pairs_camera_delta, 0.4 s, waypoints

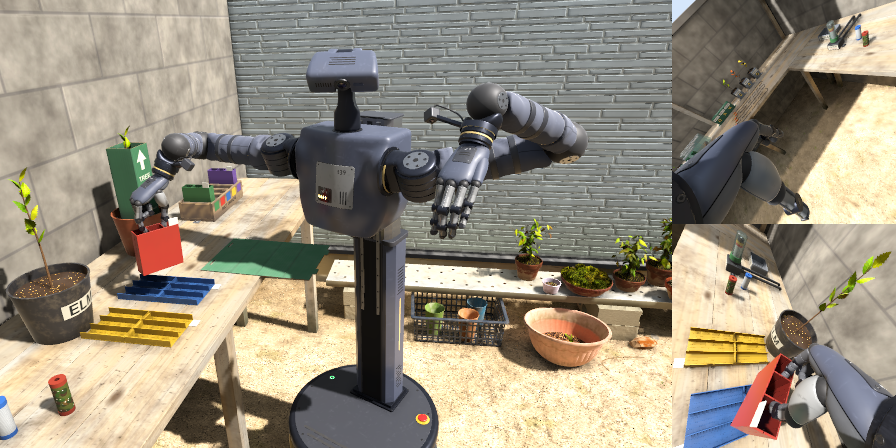R -487 8 1266, 3 92 39, -75 28 -60, 22, tips 14 20 125, 15 69 126, 7 45 63, -10 43 56, -22 41 51. L 212 -10 878, 4 92 39, 58 -33 74, 96, tips 15 12 123, 21 -106 124, 4 -106 125, -13 -107 122, -28 -104 102. Base. Camera 688, -4 -92 -39

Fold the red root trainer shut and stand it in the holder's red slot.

R: position x=+0 y=-1 z=+0 rotation rx=+0.0 ry=+0.5 rz=+0.2 grip=-15 thumb thumb_x=+1 thumb_y=+9 thumb_z=-1 index index_x=+1 index_y=-9 index_z=-2 middle middle_x=+0 middle_y=+0 middle_z=+0 ring ring_x=-1 ring_y=+0 ring_z=+0 little little_x=+1 little_y=+0 little_z=+1 | L: position x=+0 y=+0 z=+0 | base forward=-35 left=+4 turn_left=-14.3
